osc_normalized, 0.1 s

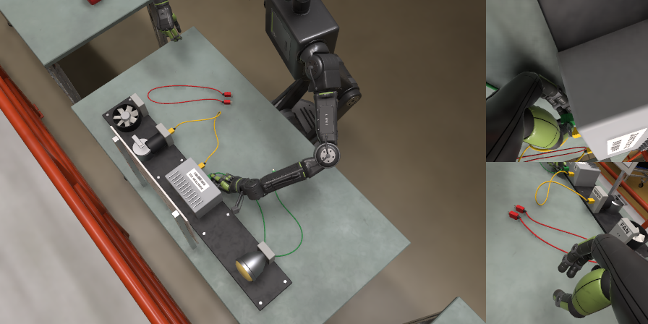R 425 -332 161, -28 14 -95, 45 90 0, 25, tips 15 27 124, 24 66 125, 6 67 125, -10 40 66, -21 39 60. L 547 314 55, 58 -82 -2, 7 2 100, 7, tips 9 -39 122, 22 -60 125, 6 -63 125, -10 -43 56, -22 -42 51. Base. Camera 668 1031 1787, -14 -38 -91, -91 41 -3

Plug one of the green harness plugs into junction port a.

[0.000, 0.000, 0.000, 0.000, 0.000, 0.000, 0.49, 0.000, 0.000, 0.000, 0.000, 0.000, 0.000, 0.000, 0.000, 0.000, 0.000, 0.000, 0.000, 0.000, 0.000, 0.000, -0.003, 0.000, 0.000, 0.000, 0.000, 0.000, 1.00, 0.000, 0.000, 0.000, 0.000, 0.000, 0.000, 0.000, 0.000, 0.000, 0.000, 0.000, 0.000, 0.000, 0.000, 0.000, 0.000, 0.000, 0.000]
